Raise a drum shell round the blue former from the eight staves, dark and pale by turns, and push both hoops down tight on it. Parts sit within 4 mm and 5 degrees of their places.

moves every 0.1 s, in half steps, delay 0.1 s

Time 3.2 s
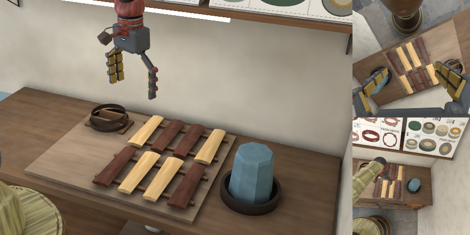C531 R476629496500600500427500569132e418514420

R501538497e506544506
R501536497e503544505
R501542497e504544507
R501538497e503544505
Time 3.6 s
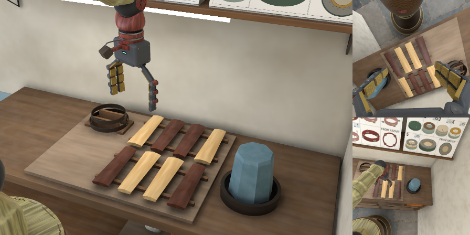C531 R476639496500600500427500569132e418523420

R500540496e503544505
R500538496e503544505
R500538496e503544505
R501538497e503544505
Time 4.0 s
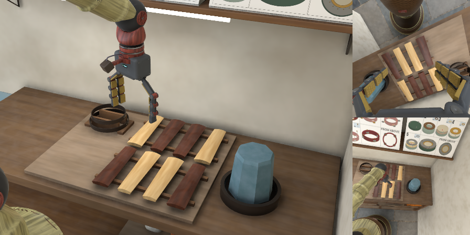C531 R476648496500600500427500569132e418532420

R499538498e503544505
R499536498e503542505
R501526497e501540502
R501514497e501528502
